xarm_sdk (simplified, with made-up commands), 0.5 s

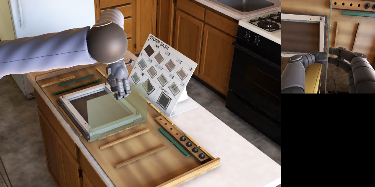R 663 -310 227, 0 0 -100, -4 -100 0, 0, tips 0 -12 158, 15 8 160, -15 8 160. Base. Camera -60 -1521 1150, 48 69 -54, 82 -57 1
arm.set_servo_cartesian([663.0, -309.7, 227.0, -179.8, 0.0, -2.1])
arm.set_gripper_position(0)
arm.move_thumb(0.0, -11.8, 157.8)
arm.move_index(15.2, 7.8, 159.6)
arm.move_middle(-15.2, 7.9, 159.6)
base.move(0.0, 0.0, 0.0)

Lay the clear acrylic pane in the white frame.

arm.set_servo_cartesian([668.6, -271.6, 281.2, -180.4, 0.2, -15.3])
arm.move_thumb(0.0, 0.4, 150.4)
arm.move_index(15.2, -3.7, 152.6)
arm.move_middle(-15.2, -2.7, 154.0)
base.move(0.1, 0.1, 0.0)
